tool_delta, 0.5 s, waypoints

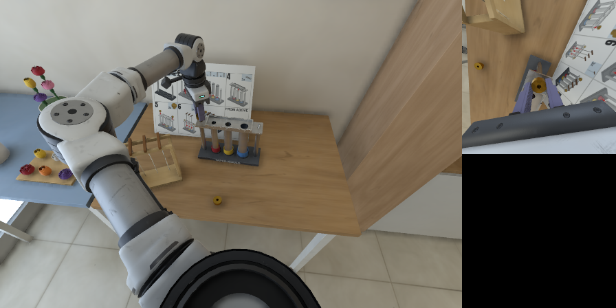R -108 481 585, 1 100 -1, -43 1 90, 27. Base. Head 6 50. Camera 1458, 0 77 64, 100 0 0

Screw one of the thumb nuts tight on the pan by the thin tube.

R500500500500499625495
